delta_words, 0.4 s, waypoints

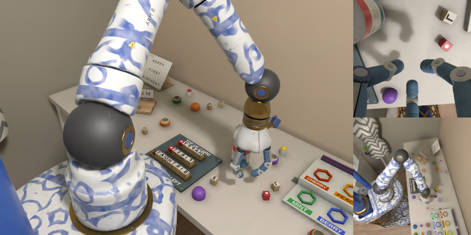R 187 555 570, 0 100 -1, 14 -1 -99, 28, tips 0 -22 146, 19 11 147, -19 11 146. Base. Camera 1361, 0 56 83, 100 0 0

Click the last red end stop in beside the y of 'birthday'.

R right 46 down 18 near 33 cw 6 close 1t500500500i500500500m500500500 B500500500
